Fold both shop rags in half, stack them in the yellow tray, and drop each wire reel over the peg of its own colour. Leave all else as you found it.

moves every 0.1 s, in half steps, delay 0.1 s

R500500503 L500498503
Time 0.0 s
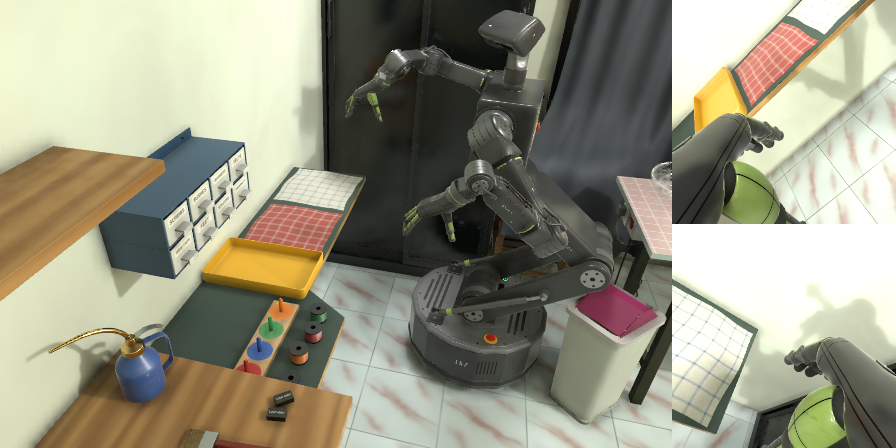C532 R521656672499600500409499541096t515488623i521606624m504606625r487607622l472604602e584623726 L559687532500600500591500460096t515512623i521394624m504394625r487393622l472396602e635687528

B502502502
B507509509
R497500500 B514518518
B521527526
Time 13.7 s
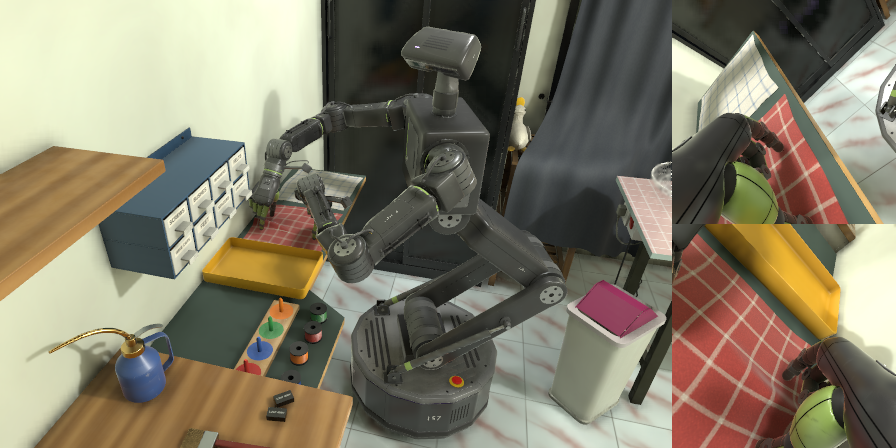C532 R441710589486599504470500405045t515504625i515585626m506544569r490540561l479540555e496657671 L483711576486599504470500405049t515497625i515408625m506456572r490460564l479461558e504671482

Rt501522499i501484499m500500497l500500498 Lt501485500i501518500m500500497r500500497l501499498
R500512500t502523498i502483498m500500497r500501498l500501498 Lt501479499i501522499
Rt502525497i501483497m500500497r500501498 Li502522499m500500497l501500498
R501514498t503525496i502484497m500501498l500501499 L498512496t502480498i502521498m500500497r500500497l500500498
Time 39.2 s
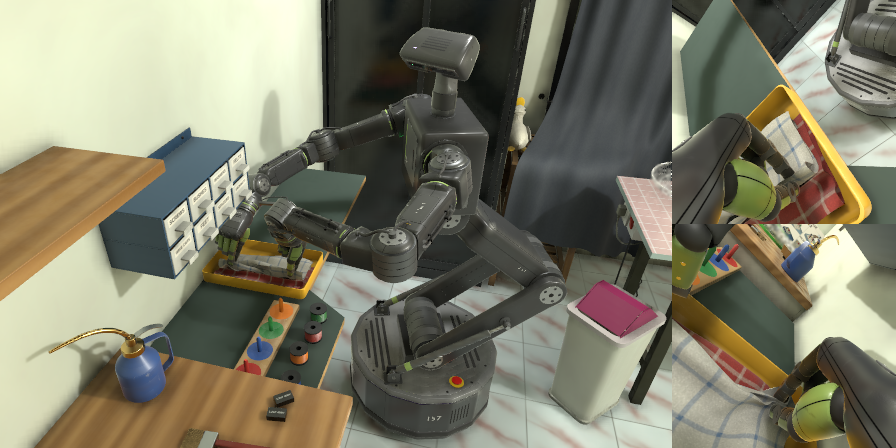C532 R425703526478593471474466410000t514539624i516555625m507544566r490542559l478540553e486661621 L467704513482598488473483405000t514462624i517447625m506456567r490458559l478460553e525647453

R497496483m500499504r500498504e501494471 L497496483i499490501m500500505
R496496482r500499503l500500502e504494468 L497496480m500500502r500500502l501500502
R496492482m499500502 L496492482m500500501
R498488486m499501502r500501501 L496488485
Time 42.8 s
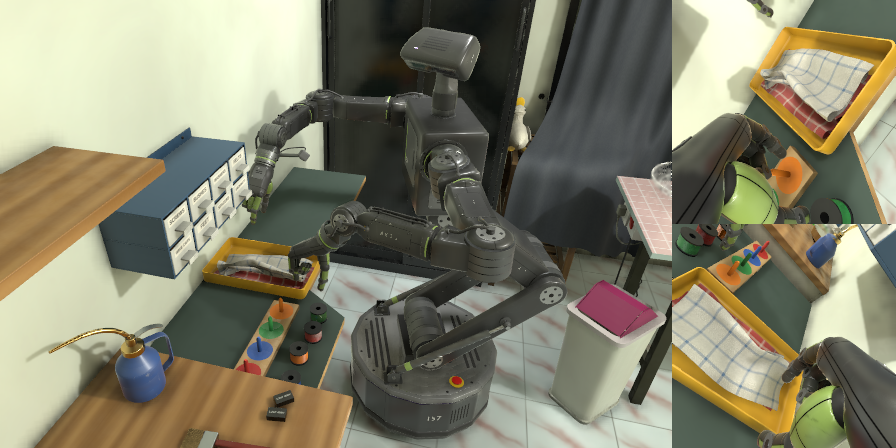C532 R442683554485599498473494404036t515511624i515582625m506543574r490540566l478539560e484637647 L479690486492598483586498449037t515488625i516418626m506456574r490460566l479461559e568637442

R516490529507500497500 L521516471502476501500
R512490524506500499500 L518528476502486501500
R511492515504500498500 L511534485
R507496507 L506522495
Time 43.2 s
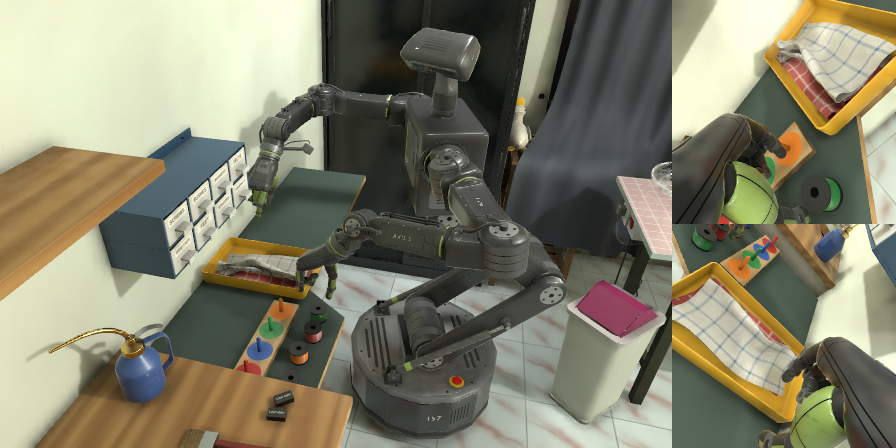C532 R445681560486599503473499404036t515511624i515582625m506543574r490540566l478539560e485634651 L483694480494598484594500465037t515488625i516418626m506456574r490460566l479461559e574636442

R502498504 L503506500
hold
hold
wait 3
R500500503
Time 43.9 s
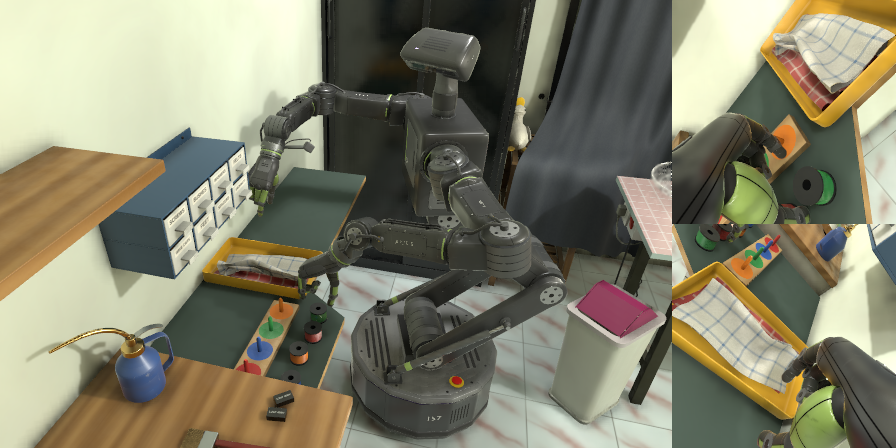C532 R446681560487599504473500404036t515511624i515582625m506543574r490540566l478539560e485634652 L484698479494598484594500465037t515488625i516418626m506456574r490460566l479461559e575636442

hold
hold
hold
R497500493500500503500t500506500i500495500 L500490503502508501500t500493500i500504500
R493502485 L500484503502518501500
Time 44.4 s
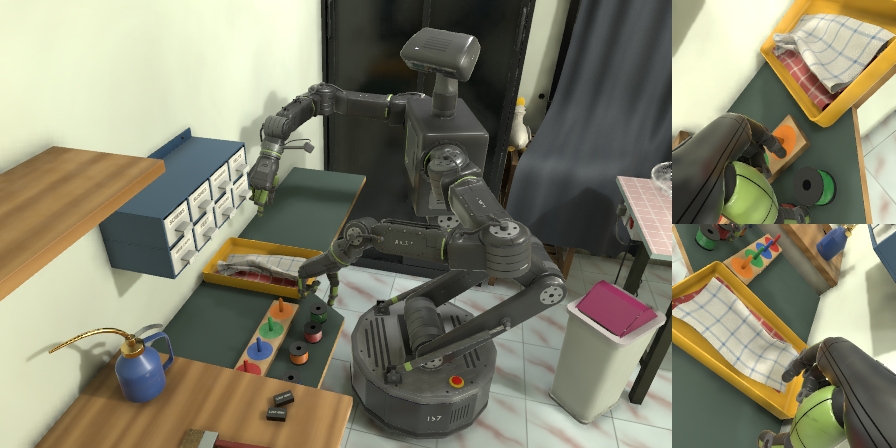C532 R445681561487599504473500404036t515511624i515582625m506543574r490540566l478539560e485634652 L484698479494598484594500465037t515488625i516418626m506456574r490460566l479461559e575636442

R492504477499500504500t500505500i500495500 L502480501502526501500t500494500i500505500
R490506473500500507500t500504500i500495500 L499476504503532500500t500500499i500502500e504506498
R488506472500500507500t500503500 L497474510504536501500t500496499i500505499
R488506469501500506500 L494476515504536501500t500501500i500501500
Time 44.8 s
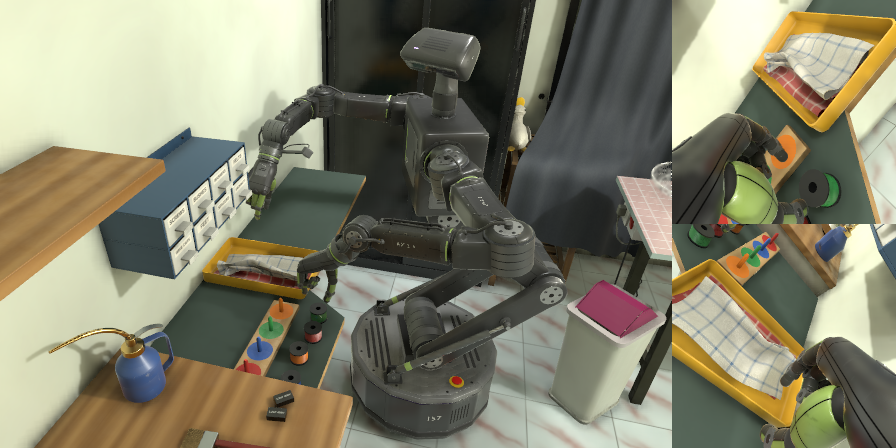C532 R443682556483599504473500404027t515518624i515576625m506543574r490540566l478539560e484635647 L484694479491599487586501448028t515482625i516423626m506456574r490460566l479461559e576636443

R487506471501500506500t500507499i500493499m500500498r500500498l500500498 L494482518502536501500t500495500i500506499
R487506471500500507500t500501500i500498500m500501500r500500501l501500500 L492486521503536502500t500501500i499500500
R487506471500500507500t500506499i500494499m500500499r500500499l501500499 L489490522504536501500t500495499i500505499
R490506470500500507500t500498501i500503501m500500501r500500501l500500501 L490494525504536501500t500502500i500499500
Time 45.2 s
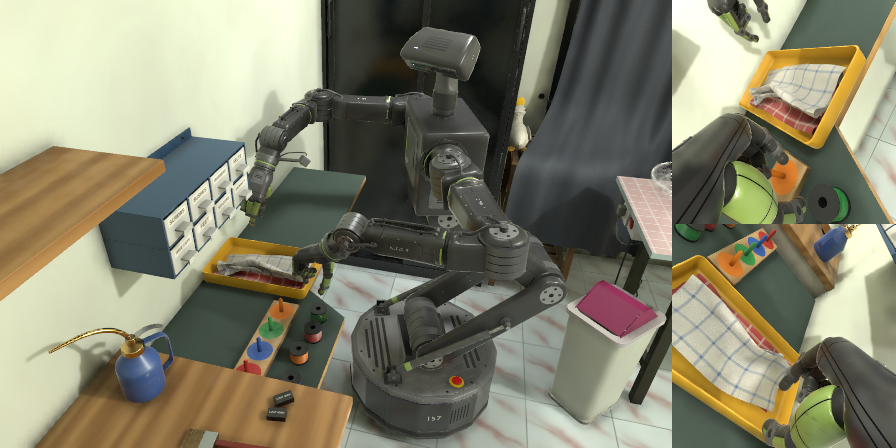C532 R440684549479598505473499404019t515523624i516570625m506543573r490540565l479539559e483635640 L482690483487599493568503427023t515479624i515427625m506456574r490460566l479461559e573637442

R488508472500500507500m500500501 L490496525504536501500
R487508471 L491496523503536502500
R487506471499500504500 L491496523502536501500
R488504472500500507500e500496466 L491498523503536500500
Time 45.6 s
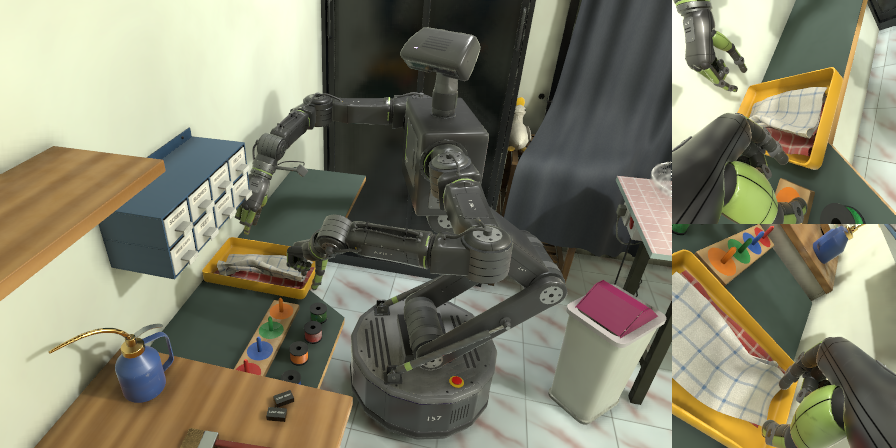C532 R436686542475597505473498404022t515521625i516573626m506544574r490540566l478539560e483637633 L479689488485599500546506411025t515481624i515426625m506456574r490460566l479461559e565638442

R488506472500500507500 L488498523504536501500
R487506471500500507500 L490496525504536501500
R487510471 L491496523503534500500
R488510472499500504500 L489496522502534501500
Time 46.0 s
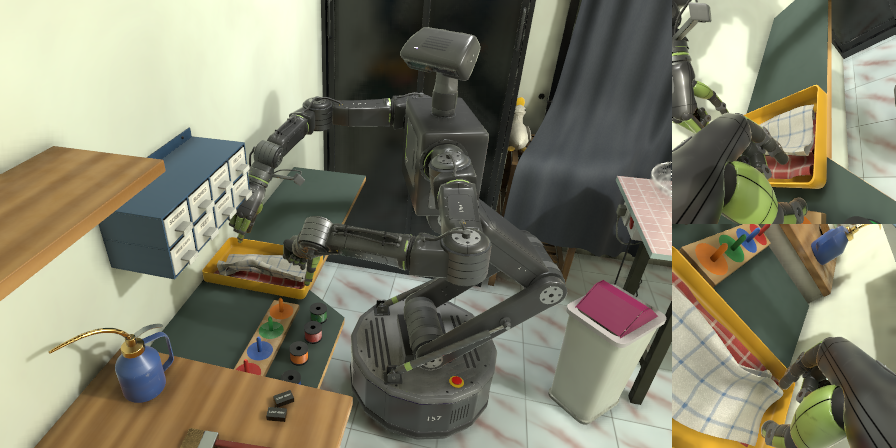C532 R433688535471595505473497404022t515521625i516573626m506544574r490540566l478539560e483637625 L476689493486599506520509403025t515481624i515426625m506456574r490460566l479461559e555640442

R487512473 L488496523503536502500
R486514475 L490496525504536501500
R485514477 L490498525503536500500
R486516478 L488500526502534501500e445502517
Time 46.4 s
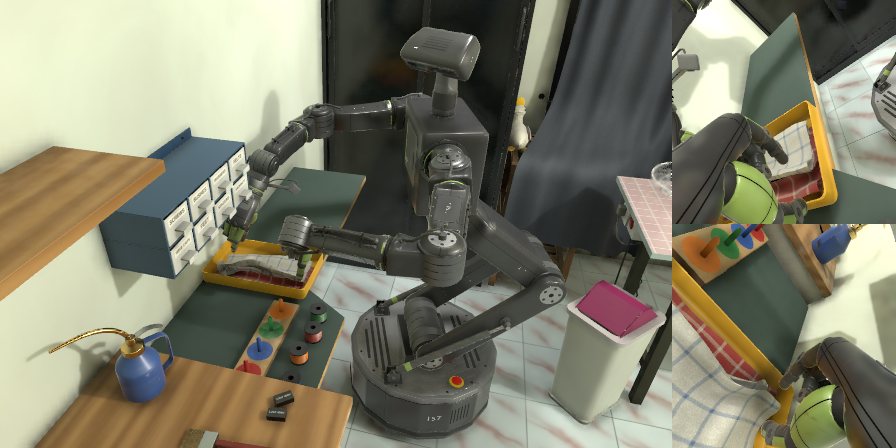C532 R430691529469595505473497404022t515521625i516573626m506544574r490540566l478539560e484640617 L474689498487598513494512401025t515481624i515426625m506456574r490460566l479461559e545642445

R486518478 L479510542502526501500
R486516478 L473522557502516501500
R489514485 L478530554
R494510491 L486528537
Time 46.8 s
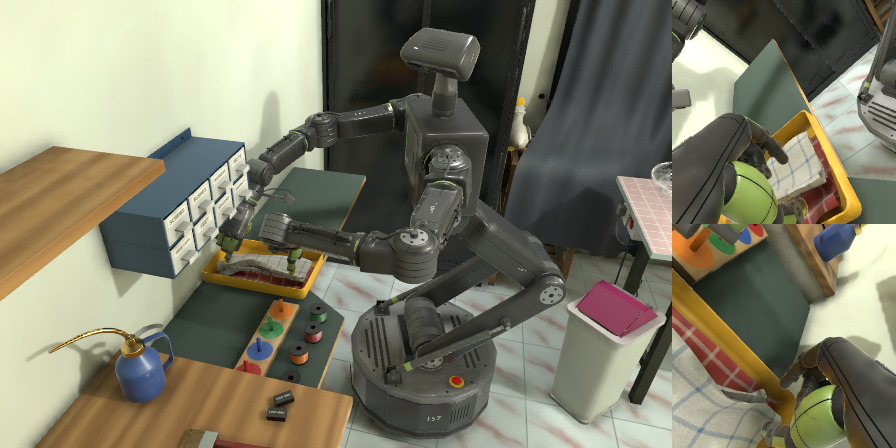C532 R426695524469595505473497404022t515521625i516573626m506544574r490540566l478539560e486644608 L469692507490598517474514404025t515481624i515426625m506456574r490460566l479461559e532644449

R498502496 L495516521
L501504508500500500500
hold
hold
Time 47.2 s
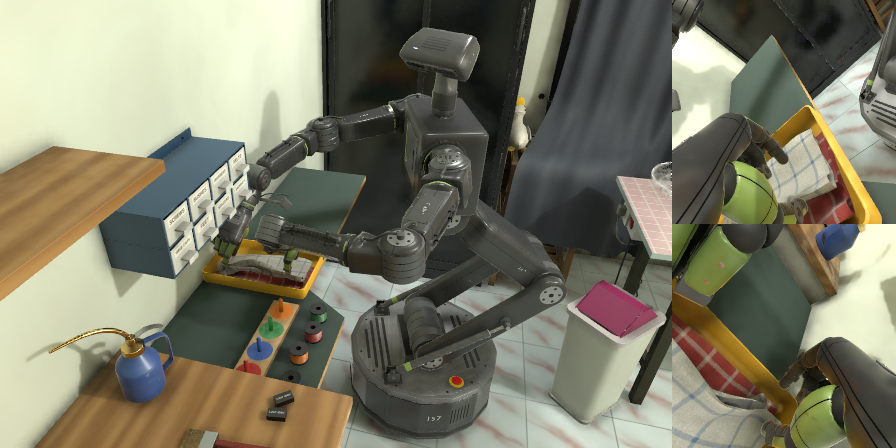C532 R425697522469595505473497404022t515521625i516573626m506544574r490540566l478539560e487645605 L467696512490598517473514405025t515481624i515426625m506456574r490460566l479461559e529646451

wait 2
R499506504 L500506500
R497516508 L501518498
R497528508 L501528498
R495534506 L501534498
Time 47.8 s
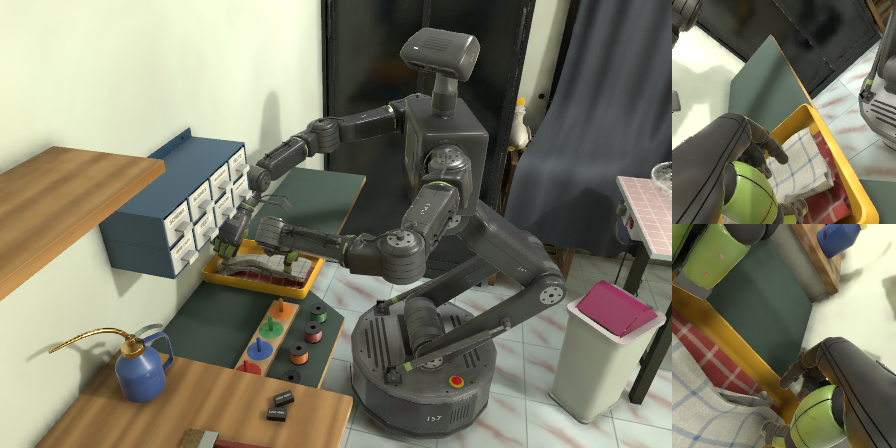C532 R424699523469595505473497404022t515521625i516573626m506544574r490540566l478539560e487647605 L467698512490598517473514405025t515481624i515426625m506456574r490460566l479461559e529646451

R498530506 L502528501
R500520503 L503518502
R503508502 L500508503
hold
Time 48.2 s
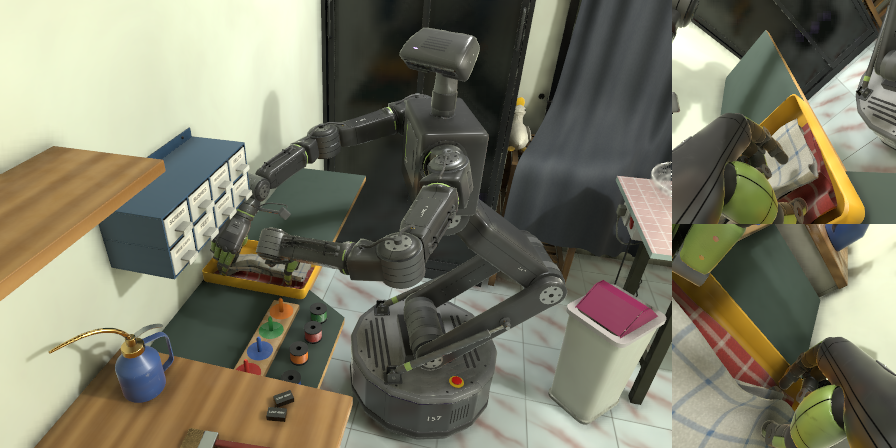C532 R423706523469595505473497404022t515521625i516573626m506544574r490540566l478539560e488651604 L467705511490598517473514405025t515481624i515426625m506456574r490460566l479461559e529649452

hold
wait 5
Rt500506500i500494500 Lt500495500i500504500
hold
Rt500506500i500494500
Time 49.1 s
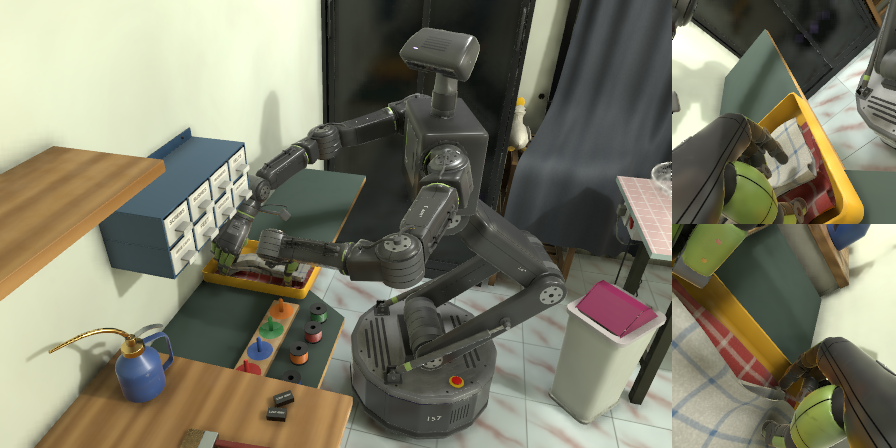C532 R423706523469595505473497404020t515522625i516572626m506544574r490540566l478539560e488651604 L467705511490598517473514405024t515480624i516427625m506456574r490460566l479461559e528649452

Rt500505500i500494500 Lt499496500i499504500
Rt500505500i500494500
Rt500505500i500494500 Lt500497500i500504500
Rt500505500i500493500 Lt500496500i500504500
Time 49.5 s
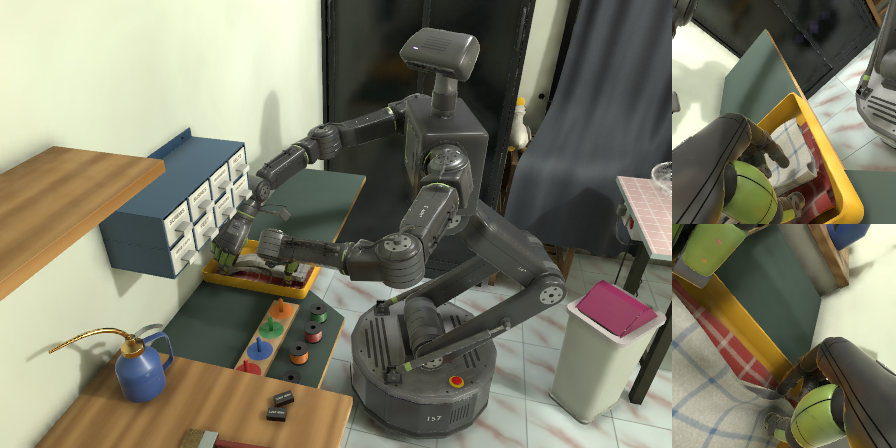C532 R423706523469595505473497404009t515529625i516564626m506544574r490540566l478539560e488651604 L467705511490598517473514405015t515474624i515432625m506456574r490460566l479461559e528649452

Rt500505500i501493500 Li500504500
Rt500506500i501493500 Lt500496500i500504500
Rt500506499i501493499 Lt500496500i500505500
Rt500506499i501493498 Li500505500
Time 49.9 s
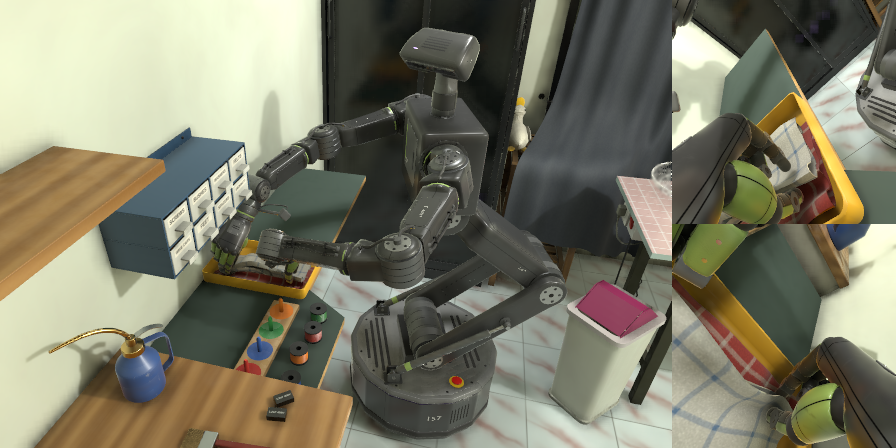C532 R423706523469595505473497404000t515535625i516556626m506544574r490540566l478539560e488651604 L467705511490598517473514405009t515470624i515436625m506456574r490460566l479461559e528649452

Rt500506499i501493498 Lt500496500i501505500
Lt500496500i501505500
Rt500504499i500496499 Lt500496500i501505500
Rt500510497i501490497m500500498r500500498l501500499 Lt500496500i500505500
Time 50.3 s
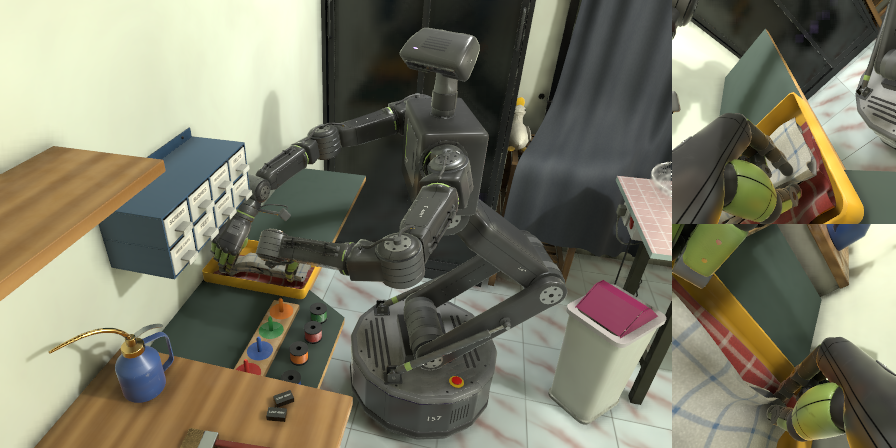C532 R423706523469595505473497404000t515537625i517553626m506544574r490540566l478539560e488651604 L467705511490598517473514405001t515465624i516442626m506456574r490460566l479461559e528649452

Rt501516494i503484494m500500497r500500497l501500497 Lt500496500i500505500
Rt501518494i503482493m500500497r500500497 Lt500496500i501505499
Rm500500497r500500497l501500497 Lt500495500i501506498
Rm500500497r500500497 Lt500494500i501506498
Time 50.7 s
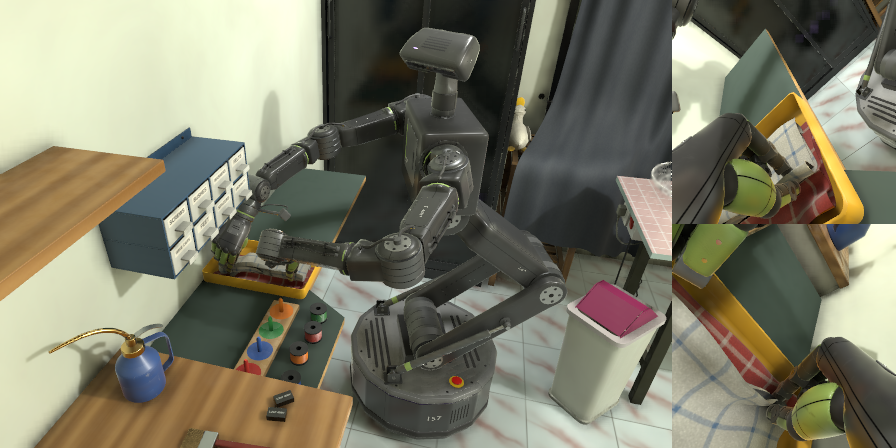C532 R423706523469595505473497404000t516537625i520552626m506544571r490540563l479539557e488651604 L467705511490598517473514405000t515462625i516447626m506456574r490460566l479461559e528649452

Rm500500497r500500497l500500498 Li500503499
Rm500500497r500500497l500500498 Lt501491497i501508498
Rm500500497l500500498 Lt501486494i502514495m500500497r500500497l500500497
Rm500500497r500501497l500501498 Lt502482493i503518493
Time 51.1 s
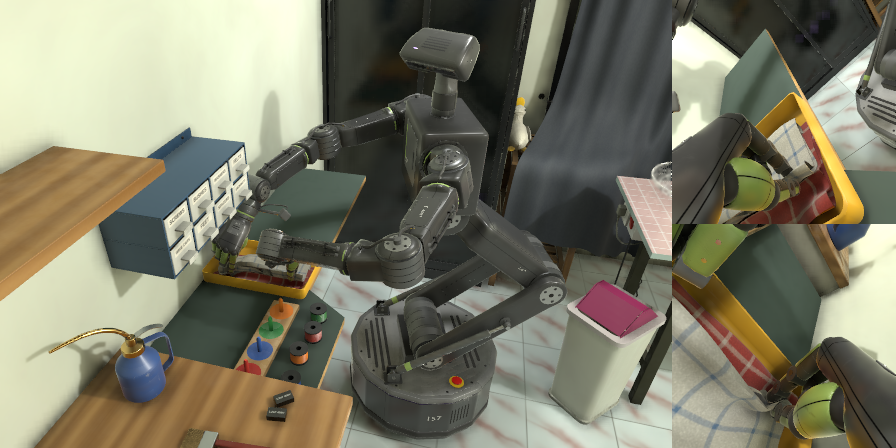C532 R423706523469595505473497404000t512541624i524551626m506544567r490540560l479540554e488651604 L467705511490598517473514405000t515461626i516446626m506456574r490460566l479461559e528649452

Rm500500497l500501498 Lm500500497r500500497l501500497
Rm500501498 Lm500500497r500500497l501499498
Rm500501498r499501499l500501499 Lm500500497l501499498
Rl500501499 Lm500500497r500500497l500500498
Rr500502499 Lm500500497r500499497l500500498
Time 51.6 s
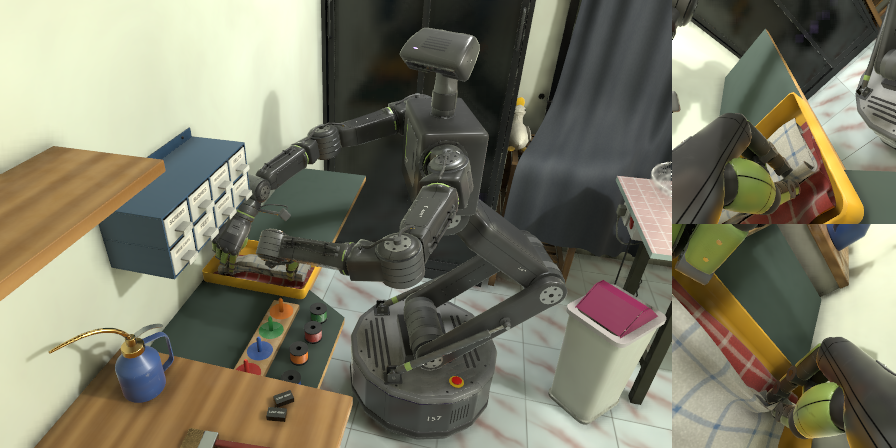C532 R423706523469595505473497404000t512541624i524550626m506545563r490541557l478541552e488651604 L467705511490598517473514405000t515462625i516448626m506456568r490460561l479460555e528649452

Lm500500497l500500498
Lm500500497r500499498l500499498
R502496504 L503496502m500500497r500499498l500499498
R502490504 L503490502m500499498
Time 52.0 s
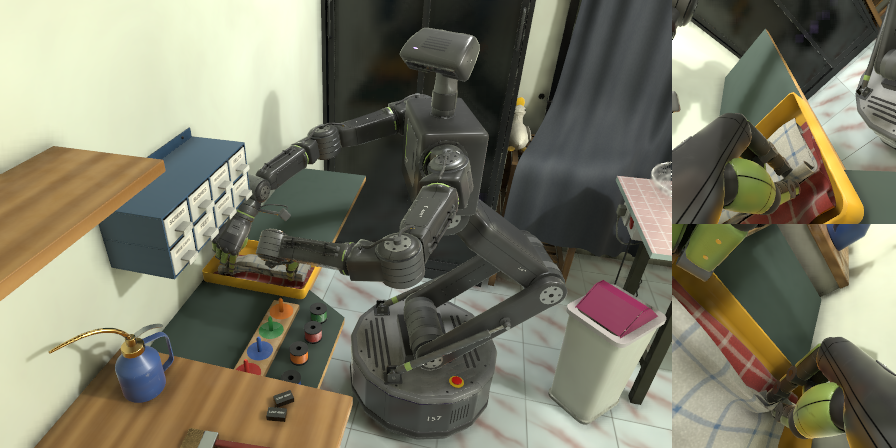C532 R423706523469595505473497404000t512541624i524550626m506545563r490543556l478542551e488651604 L467705511490598517473514405000t515462625i516448626m506456564r490459558l478459552e528649452

R502482504 L502484501r500499499l500499499
R504476505 L502476504r500499499
R506472509 L503472510r500499499
R505472514e492478514 L505472514r500499499e500486497
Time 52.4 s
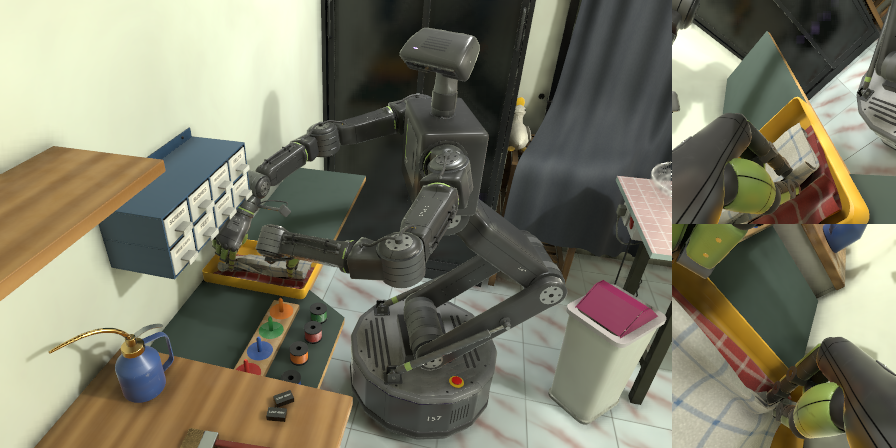C532 R424703524469595505473497404000t511542624i524550626m506545563r490543556l478542551e488649605 L467702512490598517473514405000t515462625i516448626m506455563r490458556l478458551e529648451

R505474514 L506474512
R505478511 L505478511
R504484508 L504486508
R504492505
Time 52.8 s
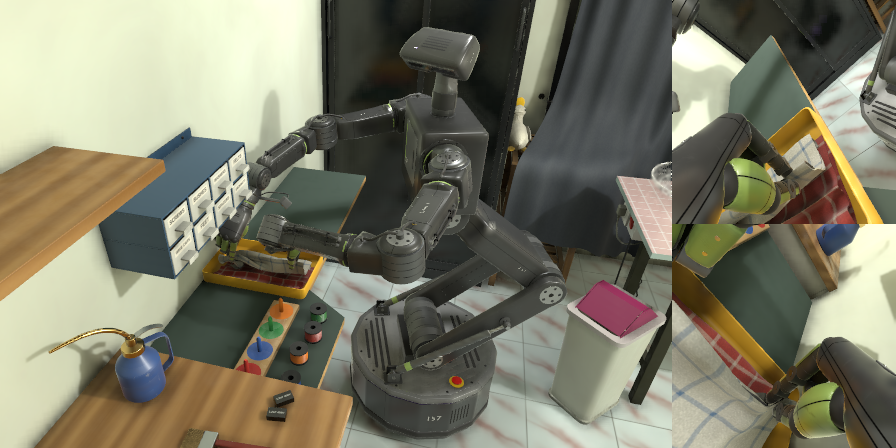C532 R424698526469595505473496404000t511542624i524550626m506545563r490543556l478542551e486645609 L468697514490598517473514405000t515462625i516448626m506455563r490457556l478458551e529646451

hold
hold
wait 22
R503484510 L504482508
R506468519 L505466514
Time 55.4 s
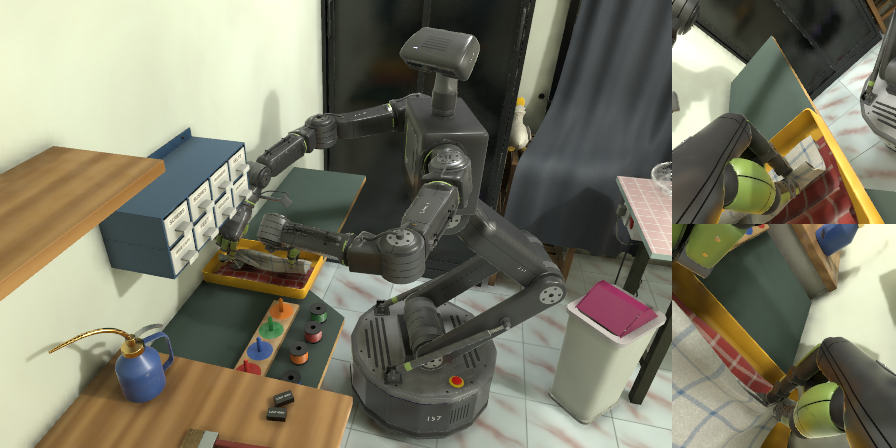C532 R424697526469595505473497404000t511542624i524550626m506545563r490543556l478542551e486645610 L468697514490598517473514405000t515462625i516448626m506455563r490457556l478458551e529646451

R506452532 L508452523
R511446540 L511446533
R510446547 L512444541
R512450551 L514448545
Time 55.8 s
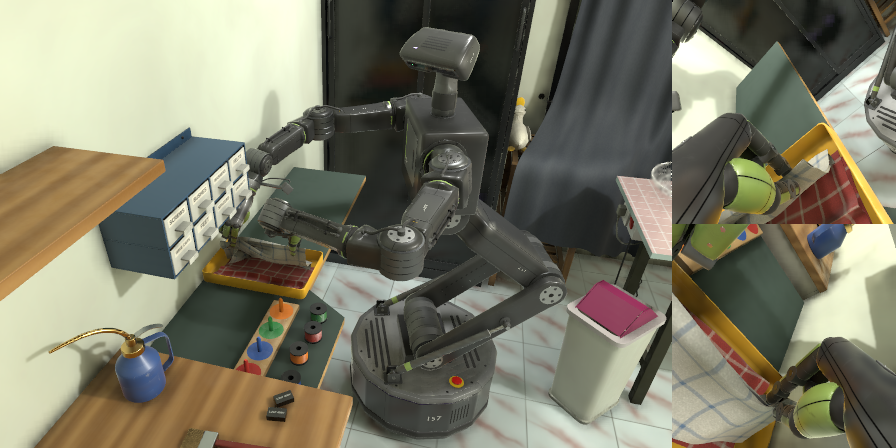C532 R425689532469595505473496404000t511542624i524550626m506545563r490543556l478542551e484640618 L469688519490598517473514405000t515462625i516448626m506455563r490457556l478458551e528643451

R513456554e496470556 L516454549e486482505
R514462555 L515462551e484482508
R511470545 L514470542
R508478533 L510478530
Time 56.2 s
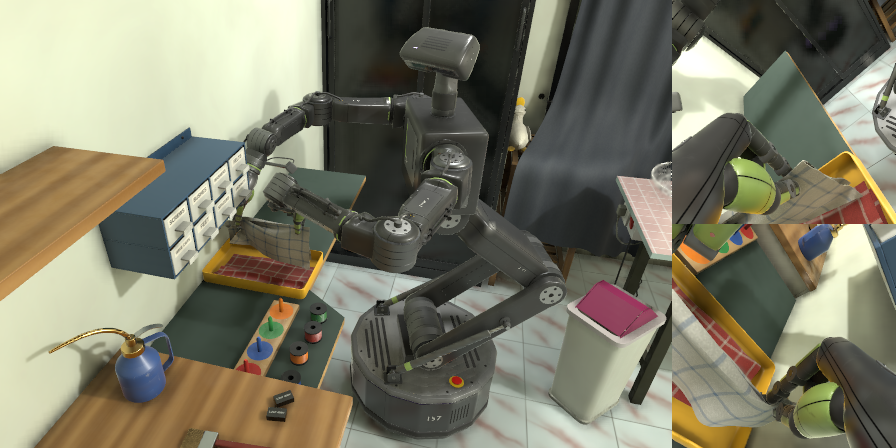C532 R428680543469595505473496404000t511542624i524550626m506545563r490543556l478542551e483634631 L472678529490598517473514405000t515462625i516448626m506455563r490457556l478458551e525639453

R505490516 L507488515
hold
R502498501
hold
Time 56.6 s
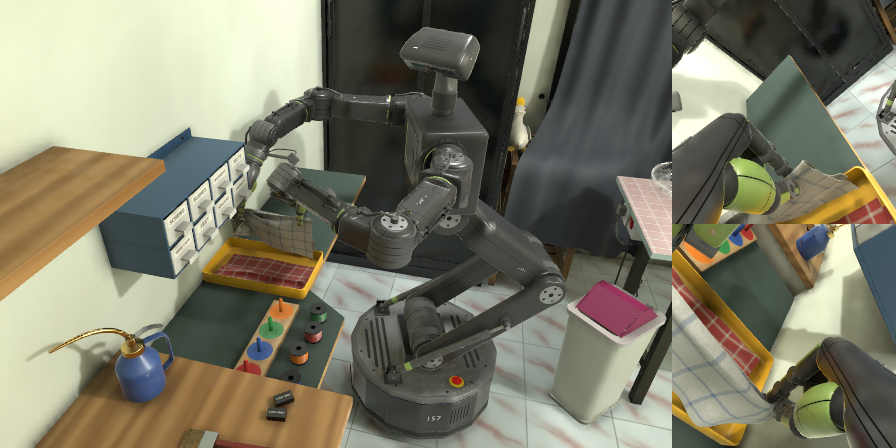C532 R429677547469595505473496404000t511542624i524550626m506545563r490543556l478542551e483632636 L473675533490598517473514405000t515462625i516447626m506455563r490457556l478458551e523639454

hold
hold
hold
hold
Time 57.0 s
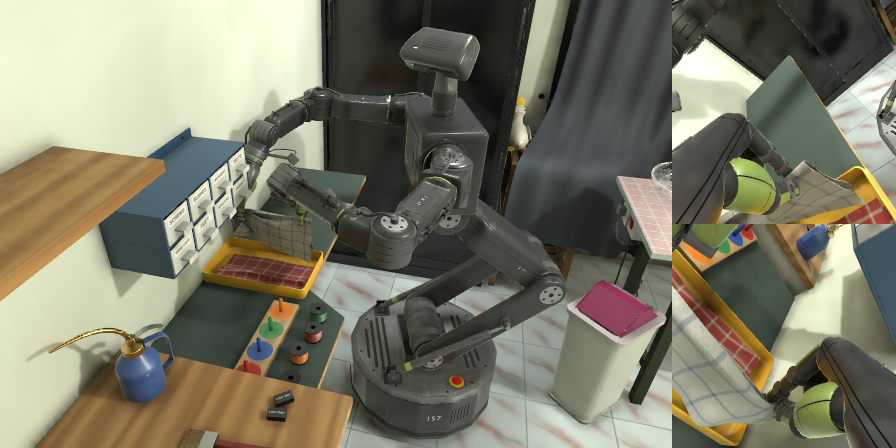C532 R429677547469595505473497404000t511542624i524550626m506545563r490543556l478542551e483632636 L473675533490598517473514405000t515462625i516447626m506455563r490457556l478458551e523639454

hold
hold
hold
hold
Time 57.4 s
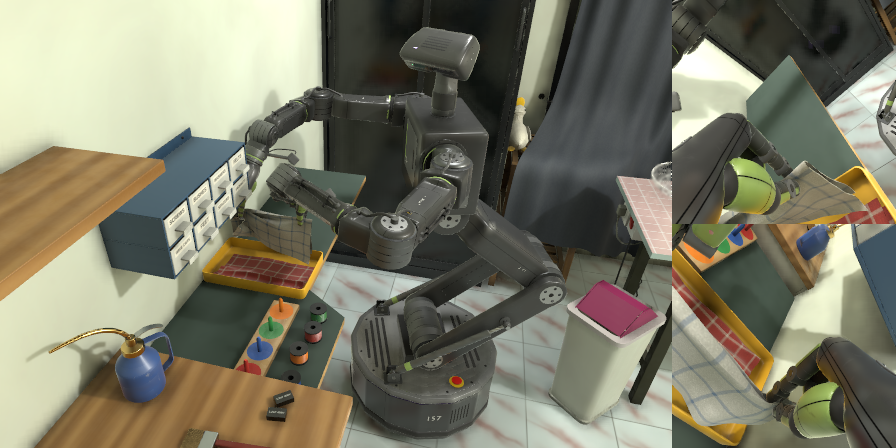C532 R429677547469595505473497404000t511542624i524550626m506545563r490543556l478542551e483632636 L473675533490598517473514405000t515462625i516447626m506455563r490457556l478458551e523639454

hold
hold
hold
hold
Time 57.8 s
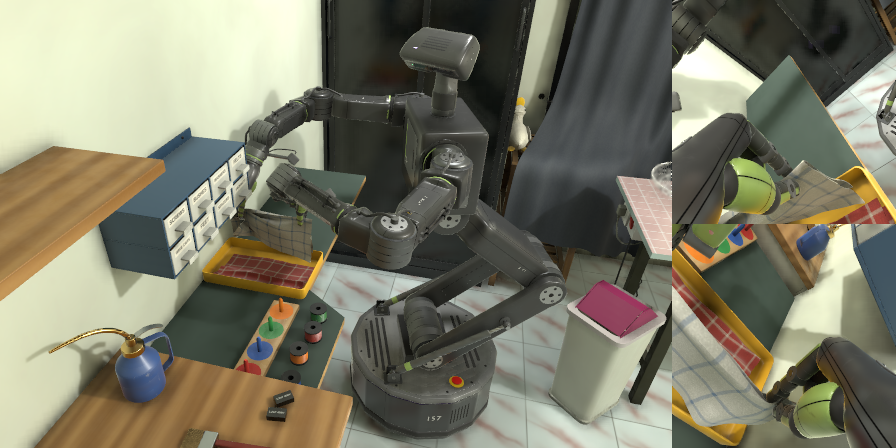C532 R429677547469595505473497404000t511542624i524550626m506545563r490543556l478542551e483632636 L473675533490598517473514405000t515462625i516447626m506455563r490457556l478458551e523639454

hold
hold
hold
hold
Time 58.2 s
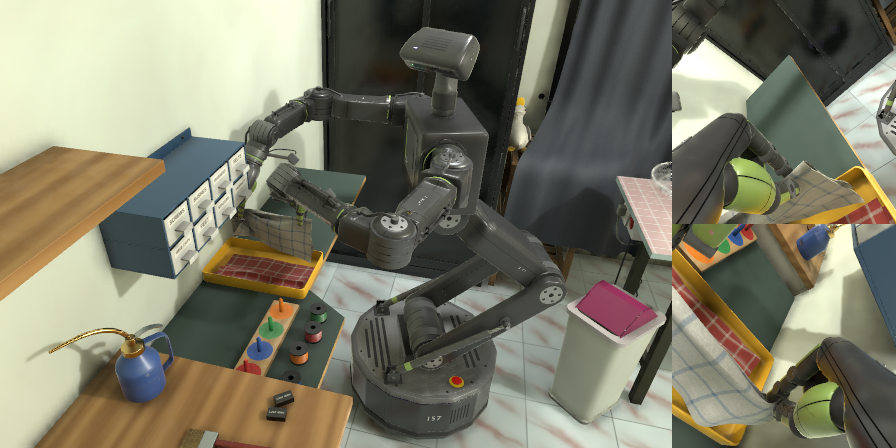C532 R429677547469595505473497404000t511542624i524550626m506545563r490543556l478542551e483632636 L473675533490598517473514405000t515462625i516447626m506455563r490457556l478458551e523639454

hold
hold
hold
hold
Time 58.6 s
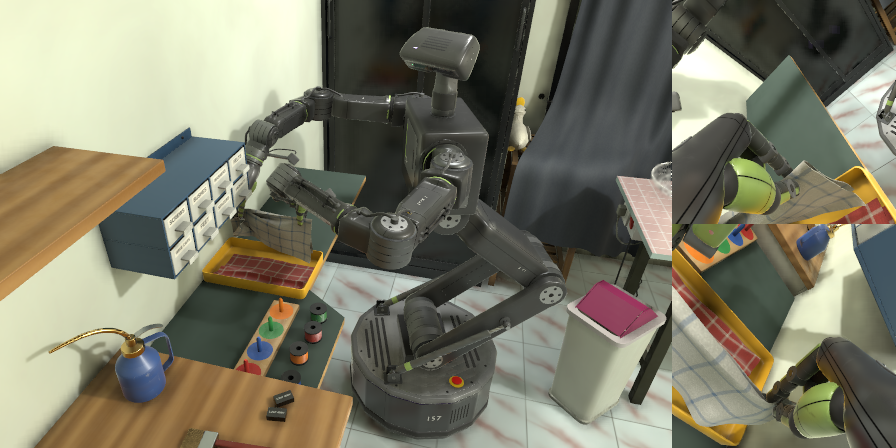C532 R429677547469595505473497404000t511542624i524550626m506545563r490543556l478542551e483632636 L473675533490598517473514405000t515462625i516447626m506455563r490457556l478458551e523639454

hold
hold
hold
hold
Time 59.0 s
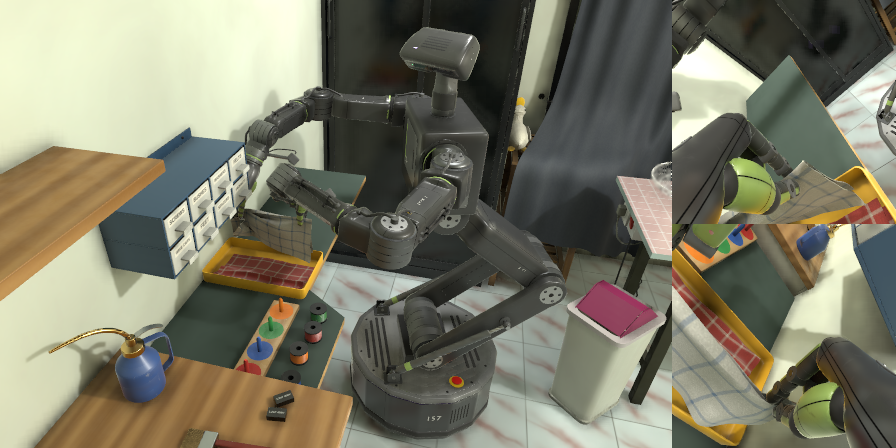C532 R429677547469595505473497404000t511542624i524550626m506545563r490543556l478542551e483632636 L473675533490598517473514405000t515462625i516447626m506455563r490457556l478458551e523639454

hold
hold
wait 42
R502510501 L505504516
R503524500 L508512523
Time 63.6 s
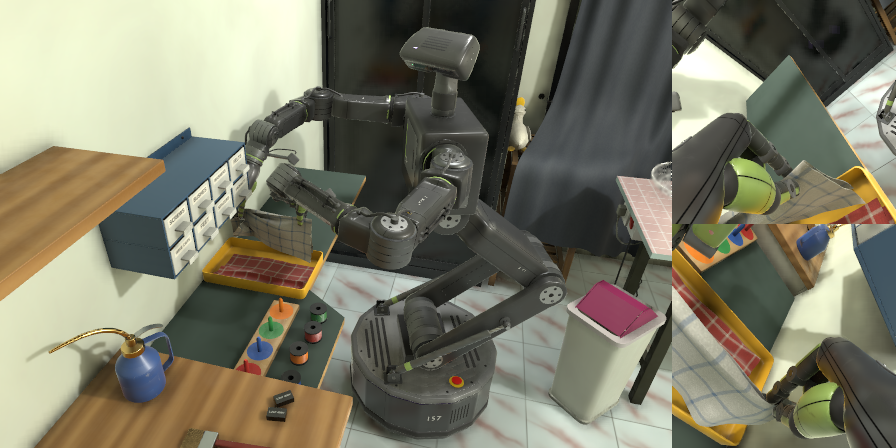C532 R429677547469595505473496404000t511542624i524550626m506545563r490543556l478542551e483632636 L473676533490598517473514405000t515462625i516448626m506455563r490457556l478458551e523639454

R503534492 L501518498
R500536483 L492518467
R497534473 L486516448
R495530466 L484514444
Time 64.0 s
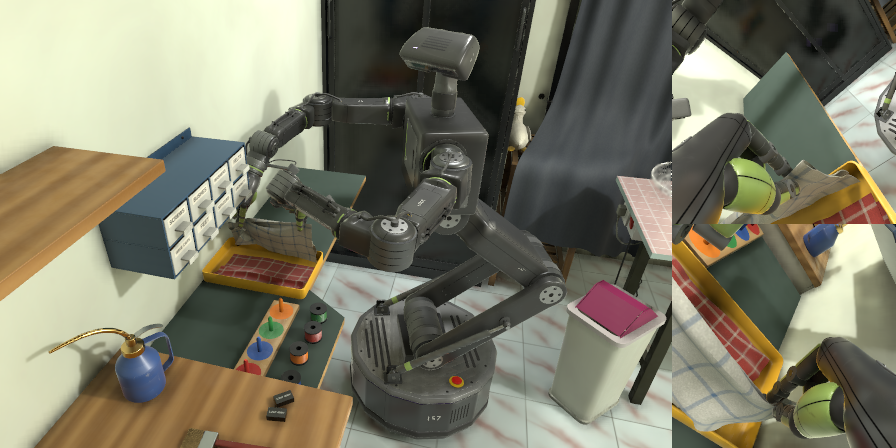C532 R429685545469595505473497404000t511542624i524550626m506545563r490543556l478542551e483636633 L472680530490598517473514405000t515462625i516447626m506455563r490457556l478458551e524640454

R493524463 L486514445
R491522461 L488520449
R490520463 L486528451e512504494
R490524463 L487534453e508504496
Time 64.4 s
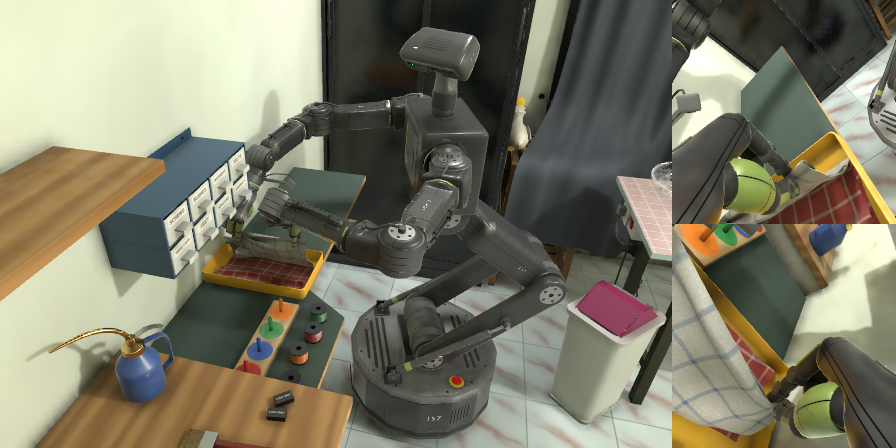C532 R427691536469595505473497404000t511542624i524550626m506545563r490543556l478542551e483640624 L469684518490598517473514405000t515462625i516447626m506455563r490457556l478458551e528642451

R490528466 L489538457
R492530470 L493542463
R493534473 L492548470
R492536477 L494550478
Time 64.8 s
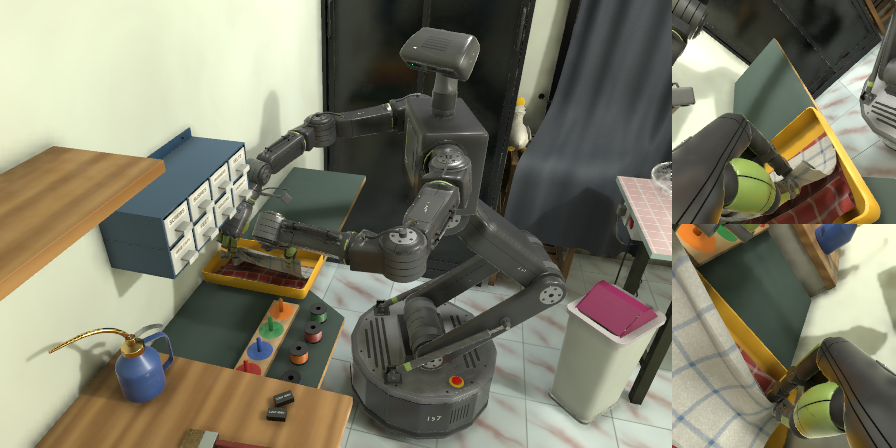C532 R424698528469595505473497404000t511542624i524550626m506545563r490543556l478542551e485645613 L466694509490598517473514405000t515462625i516447626m506455563r490457556l478458551e529644451

R493530483 L496542485
R495518489 L499530492
R498508496 L500514497
hold
